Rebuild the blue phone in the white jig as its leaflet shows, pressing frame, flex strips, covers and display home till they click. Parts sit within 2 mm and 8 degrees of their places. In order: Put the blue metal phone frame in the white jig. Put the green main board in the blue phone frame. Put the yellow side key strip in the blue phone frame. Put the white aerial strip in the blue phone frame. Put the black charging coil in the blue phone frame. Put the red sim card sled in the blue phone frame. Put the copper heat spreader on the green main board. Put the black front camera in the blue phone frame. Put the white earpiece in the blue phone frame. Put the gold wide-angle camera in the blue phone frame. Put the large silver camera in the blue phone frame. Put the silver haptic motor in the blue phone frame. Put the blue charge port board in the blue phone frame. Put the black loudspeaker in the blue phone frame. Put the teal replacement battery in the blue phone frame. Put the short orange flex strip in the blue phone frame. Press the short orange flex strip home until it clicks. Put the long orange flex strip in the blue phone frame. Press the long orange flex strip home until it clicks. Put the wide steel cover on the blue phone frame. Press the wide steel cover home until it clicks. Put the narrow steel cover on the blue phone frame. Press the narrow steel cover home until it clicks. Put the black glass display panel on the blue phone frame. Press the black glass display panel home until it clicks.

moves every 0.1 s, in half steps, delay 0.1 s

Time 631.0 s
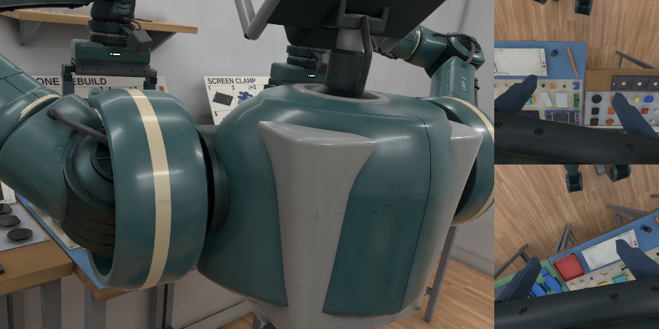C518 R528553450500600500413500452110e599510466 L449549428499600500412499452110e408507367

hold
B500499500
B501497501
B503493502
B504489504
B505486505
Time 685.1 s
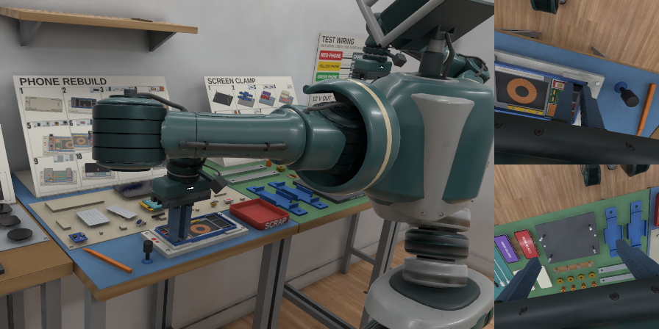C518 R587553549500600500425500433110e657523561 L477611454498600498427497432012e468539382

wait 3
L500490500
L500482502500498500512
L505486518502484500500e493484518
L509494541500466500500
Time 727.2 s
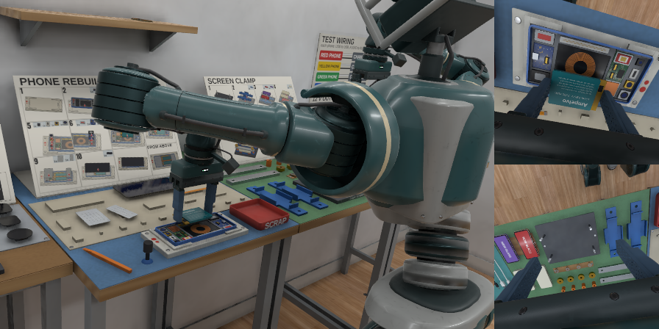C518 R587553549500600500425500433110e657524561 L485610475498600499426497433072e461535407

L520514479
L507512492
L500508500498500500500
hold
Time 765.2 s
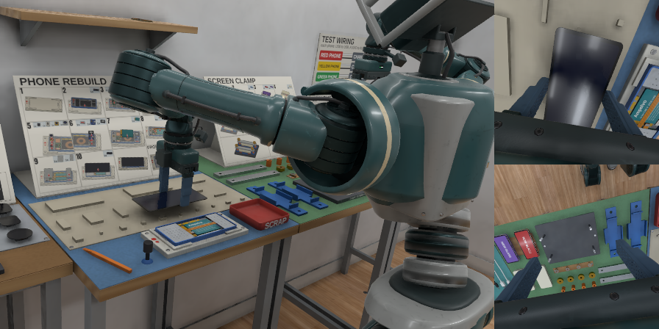C518 R587553549500600500425500433110e657523561 L471609495499600499566500425079e461531423

L559500412e501496434
L556500414
L547502431
L534506448
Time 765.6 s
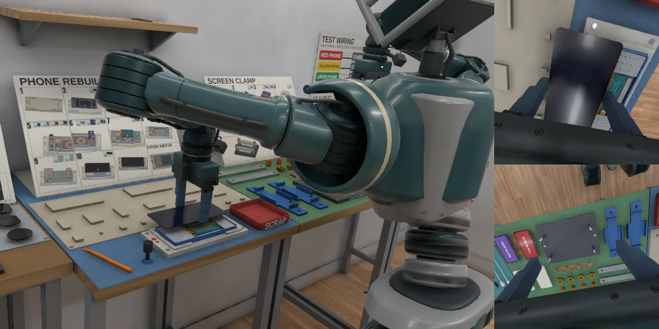C518 R587553549500600500425500433110e657523561 L483609477499600499567500425079e461531409

L518508473
L505508490
L500506500
L500502502498500500500
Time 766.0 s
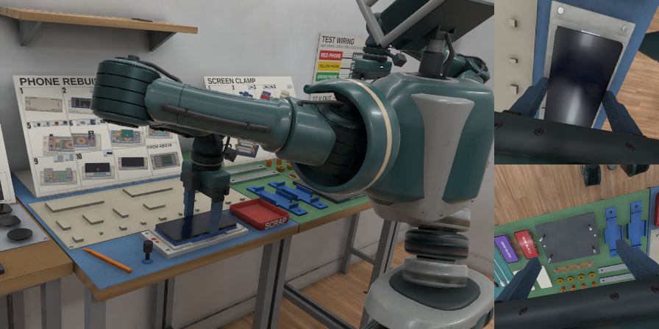C518 R587553549500600500425500433110e657523561 L486611472499600499567500425079e461532406

L500500500
hold
hold
L500500500
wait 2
L500502500
hold
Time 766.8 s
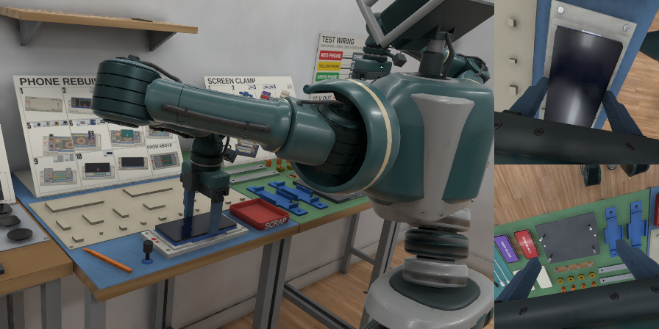C518 R587553549500600500425500433110e657523561 L486611472499600498567499425079e461532407

hold
hold
L500500500500500500504
hold
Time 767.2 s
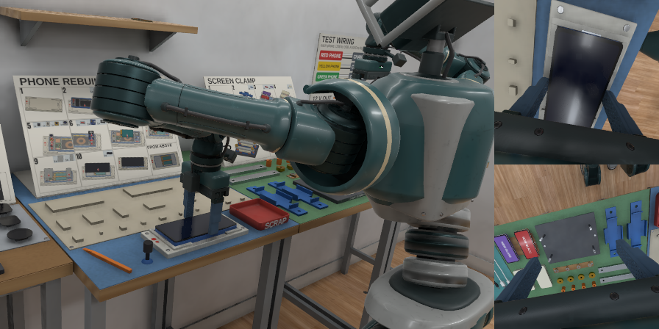C518 R587553549500600500425500433110e657523561 L486611472499600498567499425083e461532407

hold
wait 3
L500494500
L500490500500500500471
L500492500
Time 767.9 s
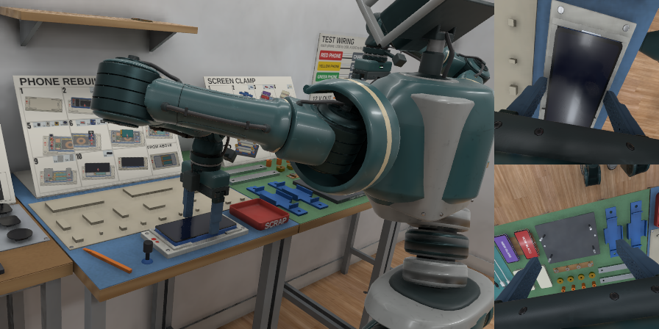C518 R587553549500600500425500433110e657523561 L486610472499600498567499425078e461532407

hold
hold
L500502500
L500504500
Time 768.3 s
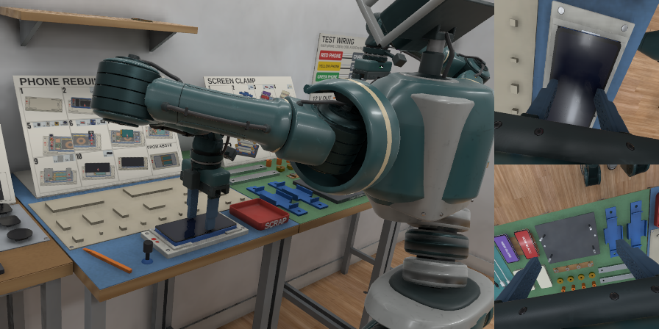C518 R587553549500600500425500433110e657523561 L486610472499600498567499425054e461531406

L500508500
L500516500
L500522500500500498500
L500524500500500498500
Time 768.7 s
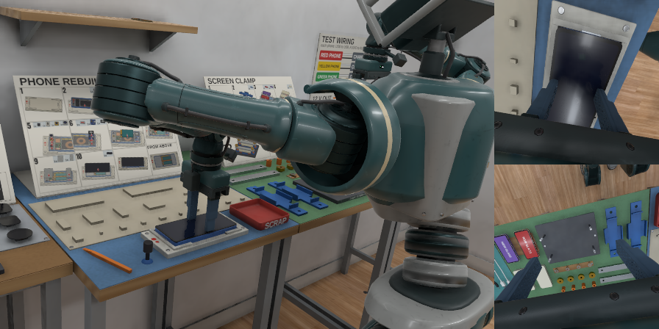C518 R588552549500600500426500433110e657523561 L486611472499600499566500425054e461532407

hold
hold
hold
L500502500
L500480500500500498526
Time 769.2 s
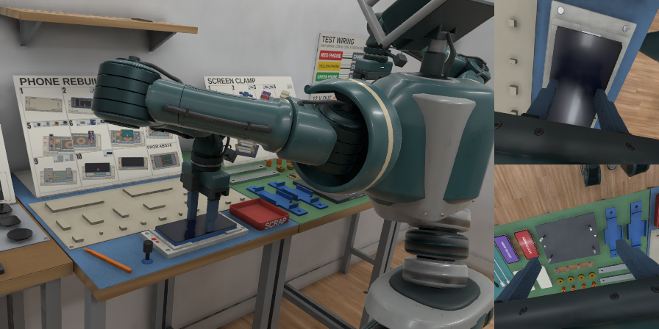C518 R588553549500600500425500433110e657523561 L486611472499600499567500425054e461532406

L500454500e505478486
L500434498500500500500
L498416498
L492404495
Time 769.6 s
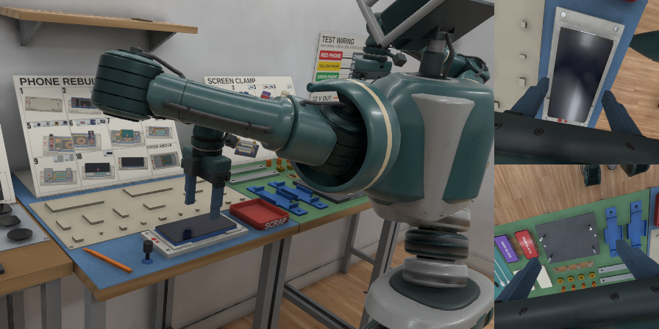C518 R587553550500600500425500433110e657523561 L486598472499600499567499425080e462527403

L481402481
L469414464
L452444446
L441474436
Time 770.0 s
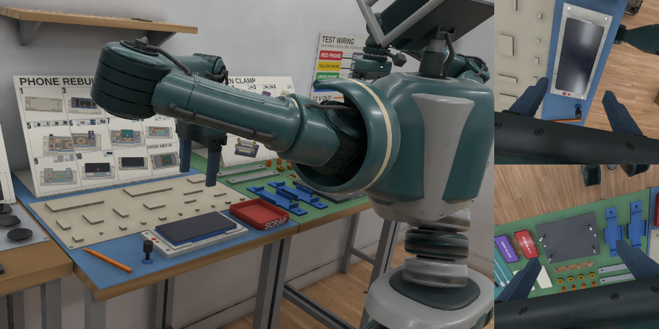C518 R587553550500600500425500433110e657523561 L480580465500600499566499425080e466527391

L446492442
L461500457
L480502476
hold
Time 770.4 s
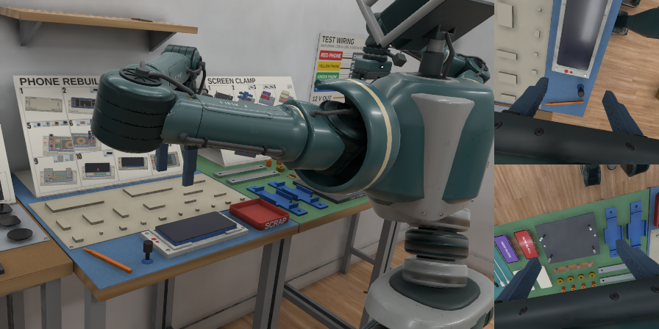C518 R587553549500600500425500433110e657523561 L472579455500600499566499425080e469533381

L498500500
hold
hold
hold
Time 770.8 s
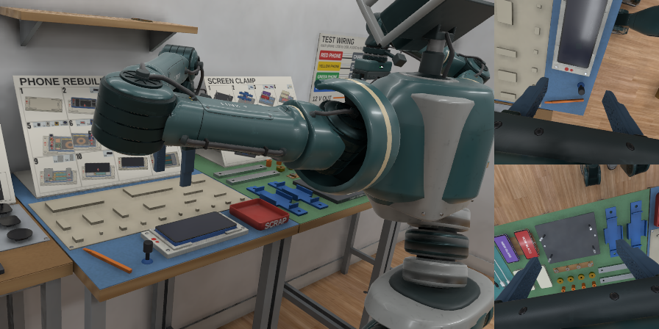C518 R587553549500600500425500433110e657523561 L472579455500600499567499425080e469533381

hold
hold
hold
hold
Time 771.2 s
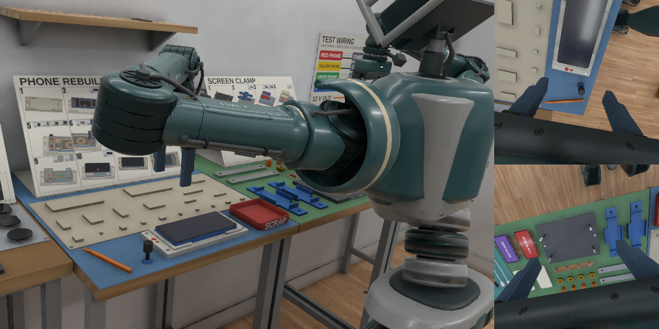C518 R587553549500600500425500433110e657523561 L472579455500600499567499425080e469532381

hold
hold
hold
hold
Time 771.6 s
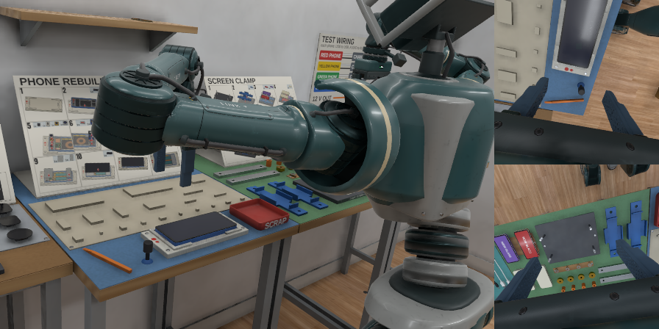C518 R587553549500600500425500433110e657523561 L472579455500600499567499425080e469532381

done
